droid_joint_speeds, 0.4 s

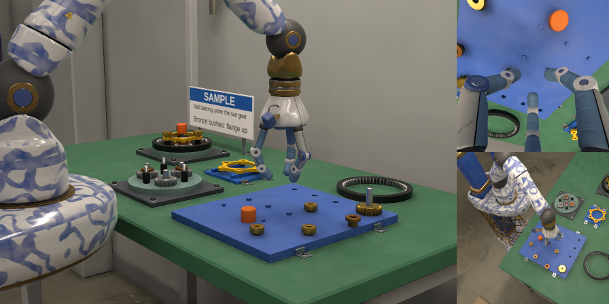R joints 16 32 -5 101 4 48 -110, 503 -161 915, 0 0 -100, 5 100 0, 40, tips 0 -28 146, 24 14 147, -24 14 147. Torso joints 528. Base. Camera -350 -1003 1223, 63 74 -22, 76 -65 0

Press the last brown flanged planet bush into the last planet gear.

[0.42, 0.42, 0.02, -0.68, 0.01, 0.26, -0.37, 0.72, 0.000, 0.000, 0.000, 0.000, 0.000, 0.000, 0.000, 0.000, 0.000, 0.000, 0.000, 0.000, 0.000]
